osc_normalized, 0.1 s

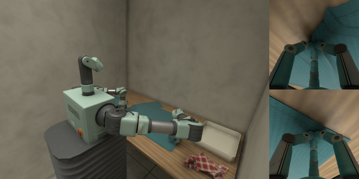R 512 -313 817, 0 0 -100, -100 0 0, 0, tips 0 -7 142, 5 2 141, -5 2 142. L 514 293 817, 0 0 -100, 100 -1 0, 0, tips 0 9 143, 5 -3 141, -5 -2 141. Base. Camera -254 -624 1531, 67 65 -36, 70 -71 2

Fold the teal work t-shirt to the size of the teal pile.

[0.002, -0.001, 0.032, 0.000, 0.000, 0.000, 0.74, 0.000, 0.000, 0.000, 0.000, 0.000, 0.000, 0.000, 0.000, 0.000, 0.002, 0.000, 0.034, 0.000, 0.000, 0.000, 0.77, 0.000, 0.000, 0.000, -0.006, 0.001, -0.004, 0.000, 0.000, 0.000, 0.000, 0.000, 0.000]
